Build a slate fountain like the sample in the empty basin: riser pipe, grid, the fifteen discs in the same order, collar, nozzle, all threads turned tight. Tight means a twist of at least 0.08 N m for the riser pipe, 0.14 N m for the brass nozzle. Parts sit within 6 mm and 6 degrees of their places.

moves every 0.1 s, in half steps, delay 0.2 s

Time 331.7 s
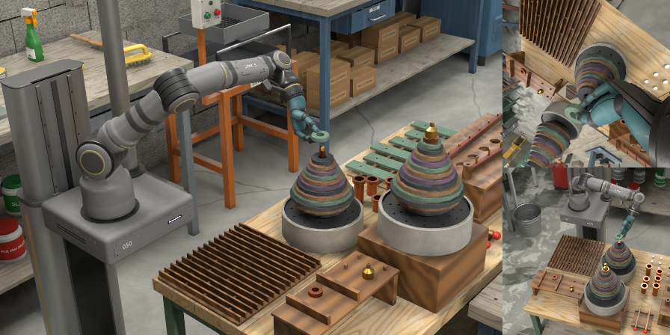C528 R532708671555505417497600504006t512530604i517549605m504549605e450672660

R500502498
hold
hold
hold
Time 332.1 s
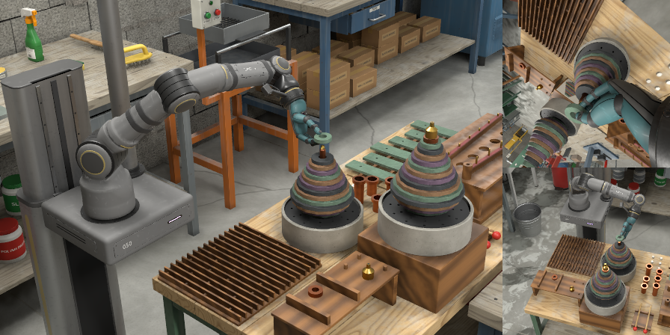C528 R533709671557502418499600502006t512530604i517549605m504549605e451672660

hold
hold
R498498496
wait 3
R498510500502500502500
R498520500504500502500
R498526500
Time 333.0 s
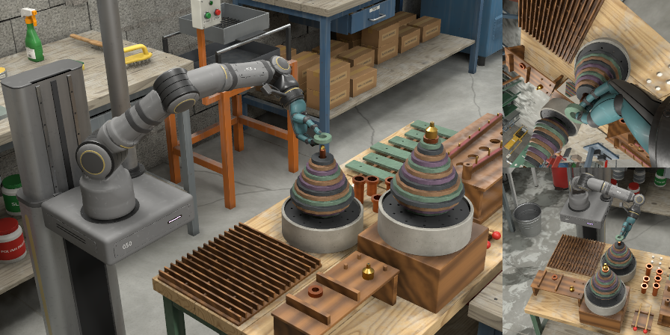C528 R533709671557502418499600502006t512530604i517549605m504549605e451672660

R498524498504500502500
R498516498507498507500
R500508498515498510500e503508486
R500502496521498514500e504508482
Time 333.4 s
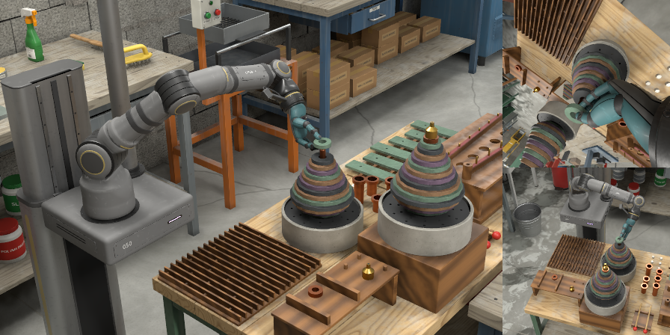C528 R533713671557504418498600504006t512530604i517549605m504549605e451673659

R500500496524500517500
R498498496523500514500
R498498496517500512500
hold
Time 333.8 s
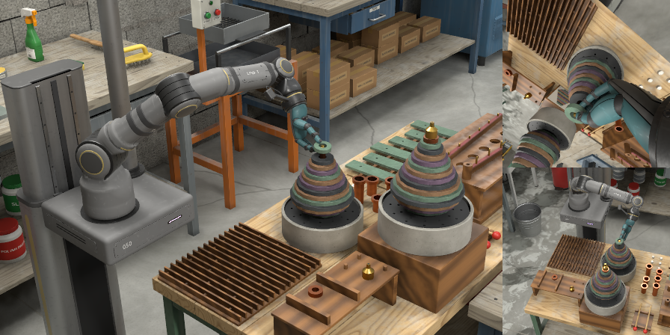C528 R533715671557517420490598514006t512530604i517549605m504549605e452674657

hold
hold
R498498500t501511496i500492497m500495498
R498496500t500504499i500497499m500498499
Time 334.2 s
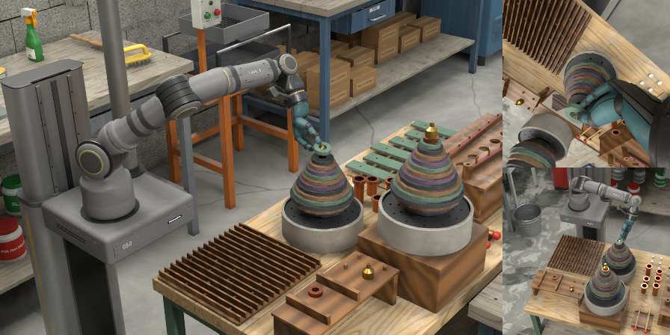C528 R533715671556526421485597521006t512530604i517549605m504549605e452675656

Rt500499500i500501500m500501500
R498494500t500499500i500502500m500502500
R498494500t500499500i500502500m500502500
R496494502t500498500i500502500m500502500
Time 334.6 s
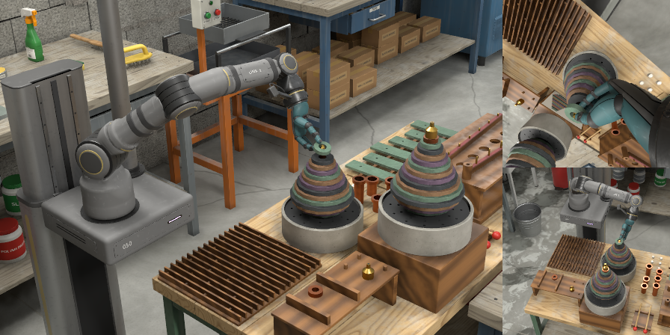C528 R533715671556526421485597521009t512529605i517550605m504550605e452675656

R491492509t500495500i500505500m500505500
R484488518502500500500t500489500i500511500m500510500
R481482524502502500500t500484500i500515500m500515500
R481476524504508502500i500512500m500513500
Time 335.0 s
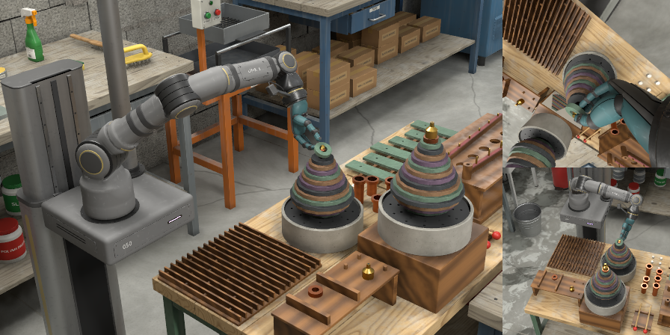C528 R532714672556526421485597521016t512525605i517554605m504554605e452674656

R482464518508520505500
R483456504511534507500
R483474466517548508500i501501500
R484500424523556508500
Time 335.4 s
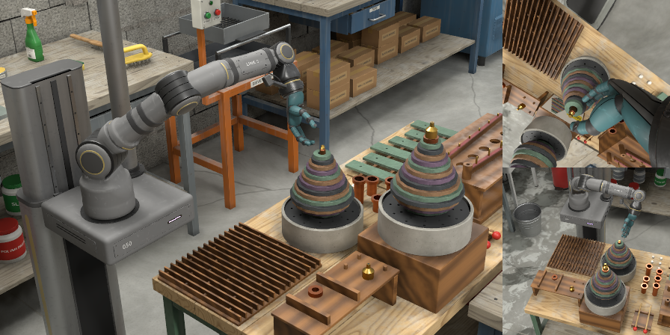C528 R529709676550530418485596525044t512511605i517568605m504568605e451673659

R483522390527562509500e511522455
R481530377529566507500e506524442
R481534375530566503500
R481534375530566499500
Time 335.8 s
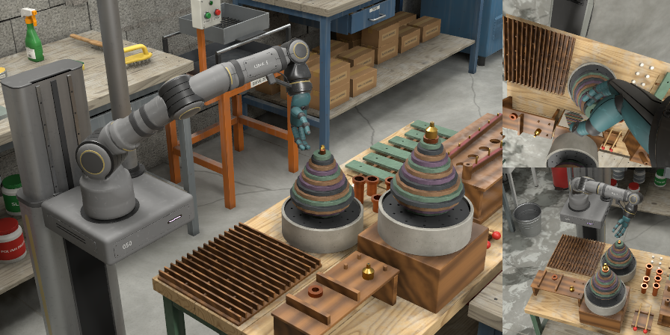C528 R525710663519544412491590543045t512511604i518568605m504569605e453676659

R483534378530566497500
R484532380529566495500
R486530384529566491500
R489528388527564489500
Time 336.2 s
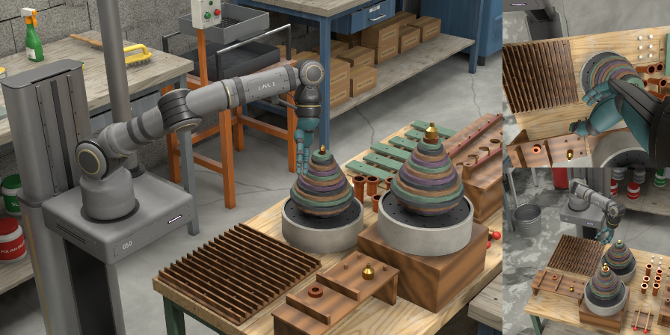C528 R521716642484559421512580558045t512511604i518568605m504569605e453680648

R491526393526564485500
R495524397524564482500
R498522403522566480500
R500520407522566478500
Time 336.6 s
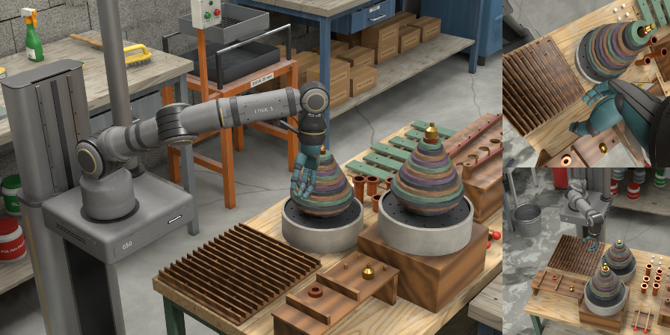C528 R519722624462573443541568560045t512511604i518568605m504569605e452684639

R503520414519566476500
R504518418517564474500
R506516422513564473500
R506514424511564471500e463506448
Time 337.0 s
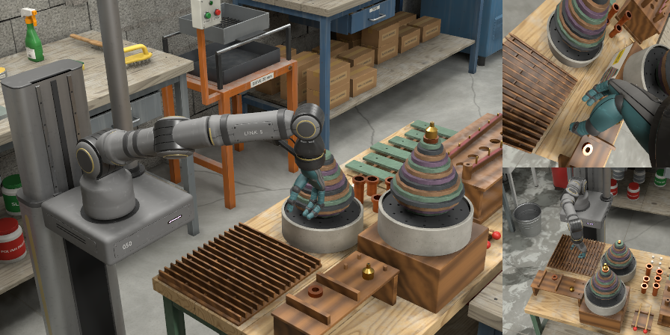C528 R519726609455584471571554545045t512511604i518568605m504569605e450689632

R507514428509566471500e453502447
R507514428505566470500e447496450
R507514430501566468500e443488452
R507514432499564468500
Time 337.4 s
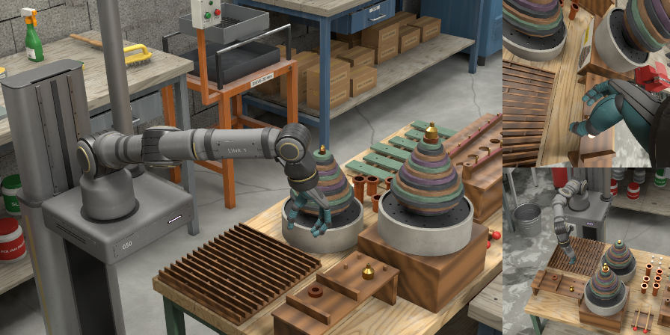C528 R520730597463593494591538515045t512511604i518568605m504569605e445691624

R507516432495564469500
R507514434493564469500
R507514436491564471500
R506518438489562473500
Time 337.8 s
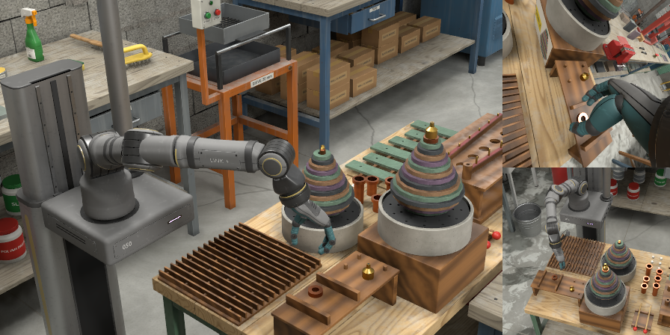C528 R522733585480598504595520477045t512511604i518568605m504569605e435688617

R505532448488552477500
R504546462490540483500
R502556478493524489500e498506496
R501556490
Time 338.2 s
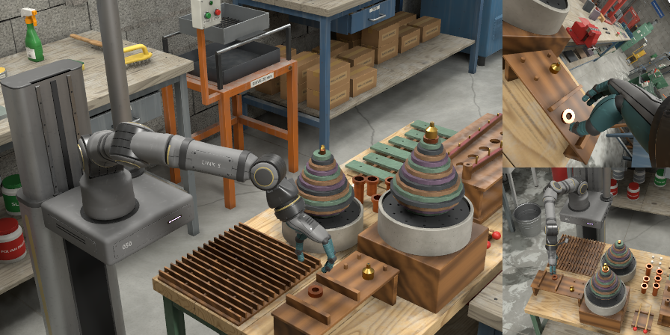C528 R524737575497600502583503445045t512511604i518568605m504569605e430685616

R500540496
hold
hold
hold
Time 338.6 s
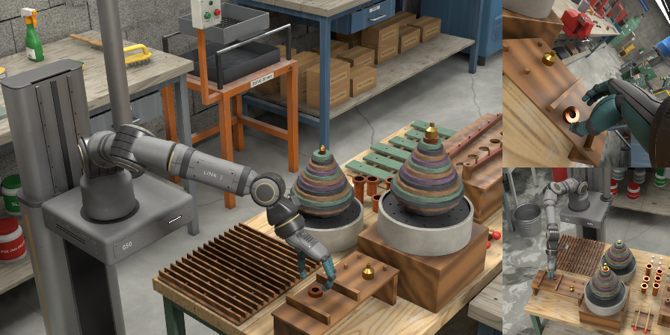C528 R525745573500600500579499438045t512511604i518568605m504569605e430686615

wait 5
R500512502t500505500i500495500m499495500
R502526504
R502534504t500505500i500495500m500495500
R502532502t500504500i500495500m500495500
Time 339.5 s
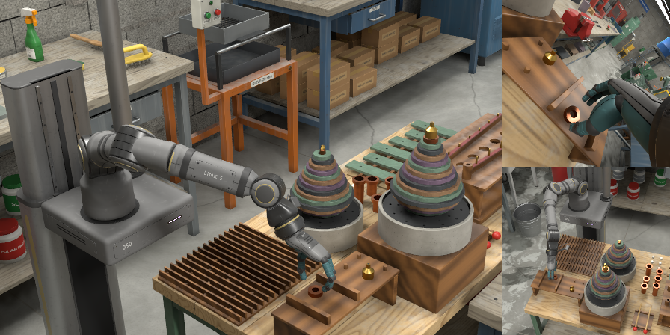C528 R525746573500600499579499439044t512511605i518567605m504568605e430686615

R500520500t500504500i500495500m500495500
Rt500504500i500495500m500495500
Rt500504500i500495500m500495500
Rt500505500i500495500m500495500
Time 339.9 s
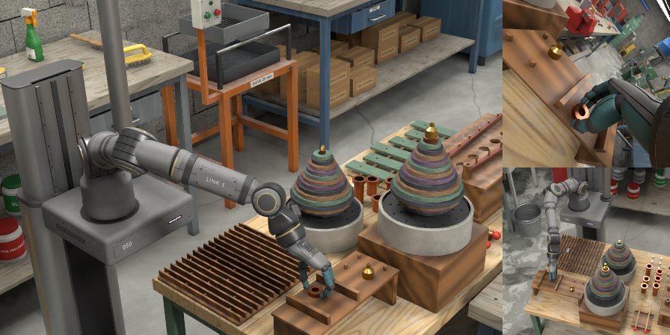C528 R525752573500600499579500439031t512517605i518561605m503561605e431688615

Rt500501500i500499500m500495500
Rt501504499i500498499m500499499
Rt501511498i499494499m500498499
Rt502517496i499490497m500497498
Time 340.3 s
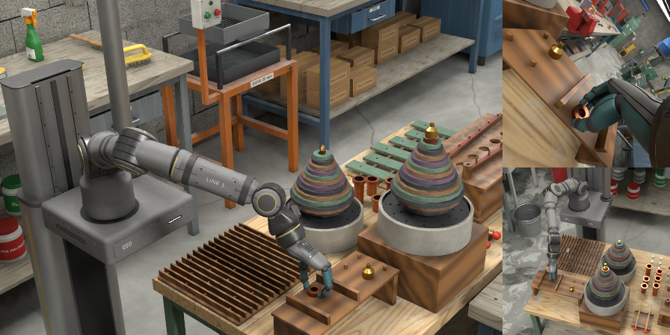C528 R525752573500600500579500439027t512517605i518557606m503556606e431688615

Rt502518495i499490497m500495498
R500498498t501518495i500489496m500494498
R500486500t501515496i500491497
R498468500t500511498i500493499m501495499
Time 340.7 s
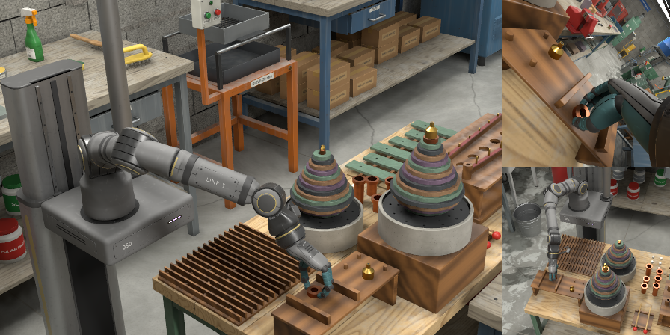C528 R525752573500600500579500439023t513520604i518555605m503557605e431688615

R493450505
R488440515
R491438545500490500500i499493498
R498436578500478500500t501513497e471456511
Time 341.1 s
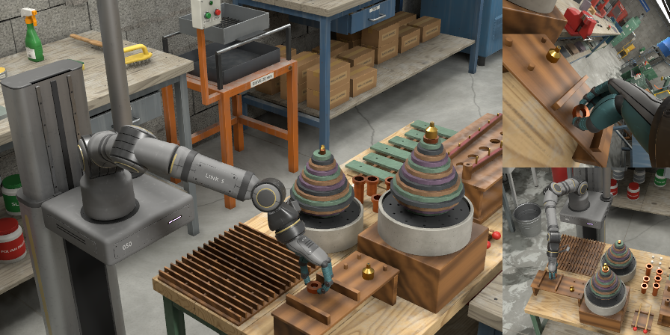C528 R525748574500600499579499439024t513520604i518555605m503557605e430686615

R507440605500468500500t501512497
R514444616500464500500t501513497
R516448620502464500500t501514497i499492498m500494498
R518450620502466500500t501516496i499491497
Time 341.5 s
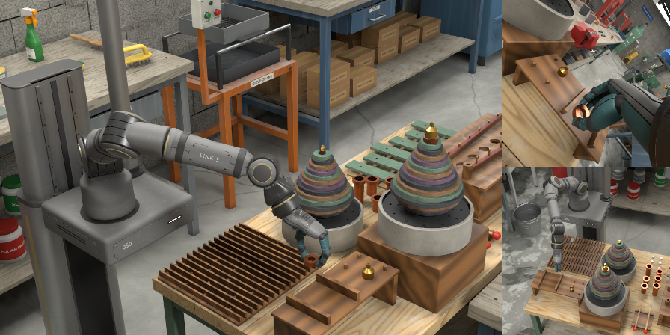C528 R524737585501600499585499447023t512520605i518555605m503557606e425678618

R517450622502468500500t501517496i499490497m500493498
R517450622500470500500e504480521
R517448622500472500500t500511497i500494498m501495498
R518448620500476500500
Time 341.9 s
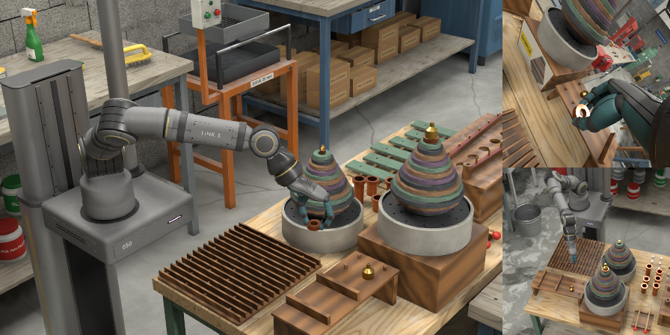C528 R527728606501600499594499466023t512520605i518555605m503557606e424673622

R518448620502478500500
R518450620502480500500t500513497i499493498
R518450620502482500500t501515497i499492498m500494498
R518450620500484500500t501516496i499491498e529490535
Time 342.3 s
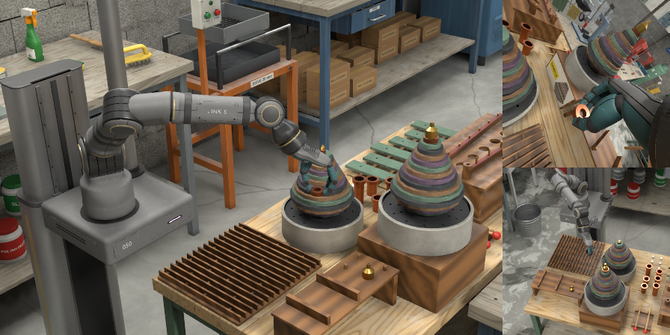C528 R531719628501600499598499481023t512520604i518555605m504557605e426669626

R516448620500484500500t501514497i499492498e533494536
R516450618500482500500t501511497i499494498m500495498
R515462608502484500500t501512497i499493498
R513478592502486500500t501514497i500492498m501494498
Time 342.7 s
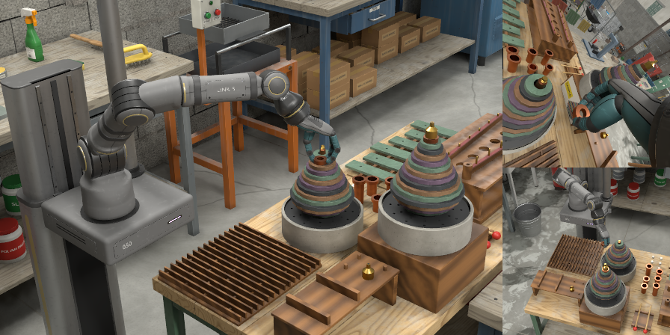C528 R534711649500600499600500491023t512520604i518555605m503557605e430667633

R508504561t501516496i500491497
R503522530t501517496m501493498
R501524510t501514497i499492498m500494498
Rt501512497i499494498m500495498
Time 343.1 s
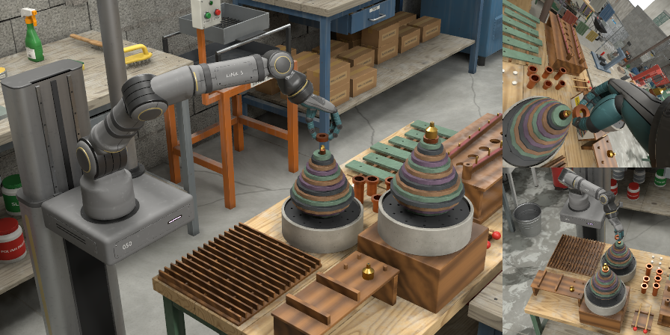C528 R536706666500600500600500500023t512520604i518555605m504557605e436667638

hold
hold
hold
hold
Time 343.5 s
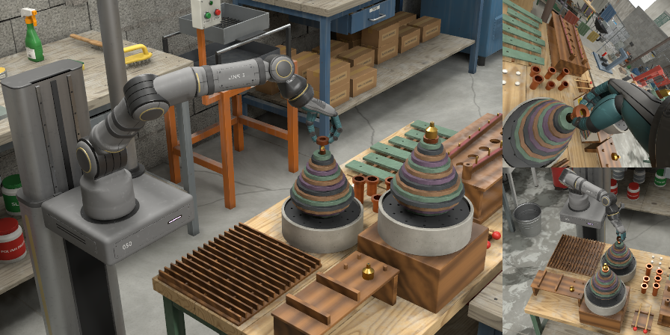C528 R537709668500600500600500500023t512520604i518555605m503557605e436667638

hold
R498498496
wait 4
R498502498498500500500
R498508500
R500512500498500502500
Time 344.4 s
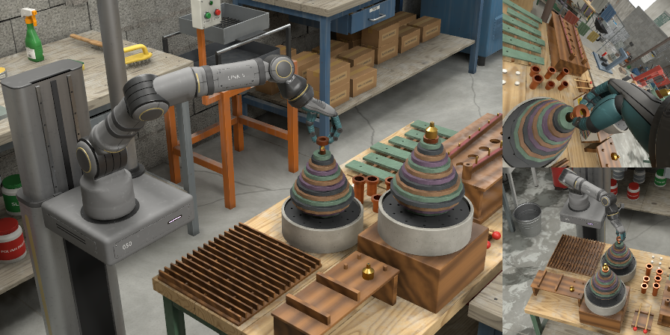C528 R536709667500600500600500500023t512520604i518555605m503557605e436667638

R500512502
R500512500
R498512500
R498512498
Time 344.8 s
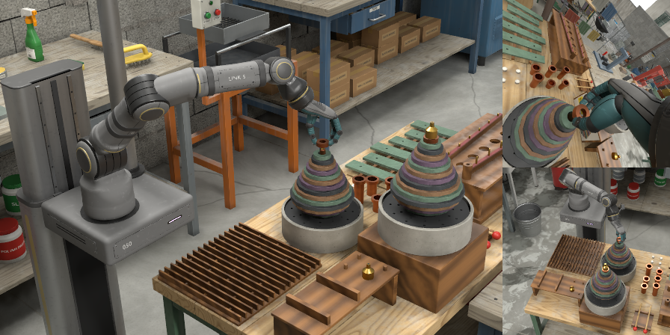C528 R537711668500600499600500500023t512520604i518555605m503557605e437667639

R498514498
R498514498
R498514498
R498512498
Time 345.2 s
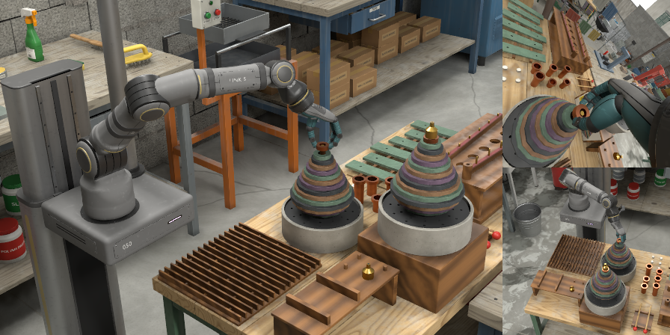C528 R536714668499600499600501500023t512520604i518555605m503557605e437667639

R498510498
hold
hold
hold
